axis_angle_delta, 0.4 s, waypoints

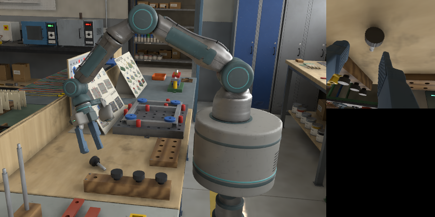R 475 298 77, -49 12 -87, -24 -97 0, 54. Base. Camera -217 1200 598, 40 -86 -31, -90 -43 2

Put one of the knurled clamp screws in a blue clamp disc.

position: 0.1 0.2 -5.6; rotation: -0.13 0.24 -0.96 0.4
base: 0.0 0.0 0.0
